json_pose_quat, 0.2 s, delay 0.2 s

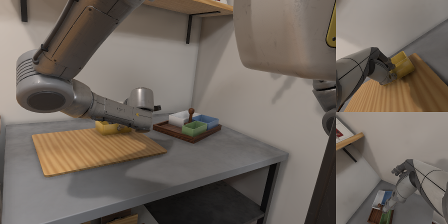R 599 -149 420, 54 63 -56, 73 -68 -7, 104, tips 9 -10 133, 25 112 135, 7 113 135, -11 113 131. L 658 358 42, 32 21 -92, -76 -52 -38, 0, tips 17 -43 134, 26 -57 135, 6 -59 135, -11 -61 131. Base. Camera -251 277 352, 96 -12 -25, -10 -99 10
{"right": {"position": [0.599, -0.149, 0.420], "rotation": [0.215, -0.818, -0.335, -0.416], "gripper": 0.104, "thumb": [0.009, -0.010, 0.133], "index": [0.025, 0.112, 0.135], "middle": [0.007, 0.113, 0.135], "ring": [-0.011, 0.113, 0.131]}, "left": {"position": [0.658, 0.358, 0.042], "rotation": [0.172, -0.867, 0.458, -0.091], "gripper": 0.000, "thumb": [0.017, -0.043, 0.134], "index": [0.026, -0.057, 0.135], "middle": [0.006, -0.059, 0.135], "ring": [-0.011, -0.061, 0.131]}, "base": [0.000, 0.000, 0.000]}

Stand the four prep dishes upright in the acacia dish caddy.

{"left": {"position": [0.658, 0.358, 0.058], "rotation": [0.173, -0.867, 0.458, -0.092], "thumb": [0.022, -0.083, 0.111], "index": [0.020, -0.033, 0.123], "middle": [0.006, -0.046, 0.129], "ring": [-0.011, -0.055, 0.128]}}
